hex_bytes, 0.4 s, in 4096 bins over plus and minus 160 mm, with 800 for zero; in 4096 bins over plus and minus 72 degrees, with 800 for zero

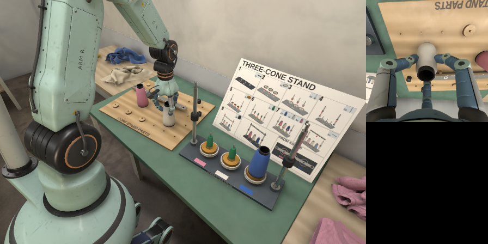R -69 526 677, 0 100 0, -37 0 93, 37, tips 0 -28 146, 22 12 146, -23 14 146. Base. Camera 1397, -1 66 75, 100 1 0

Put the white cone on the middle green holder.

66574865C800800800D80800800800800800800800800800800800800
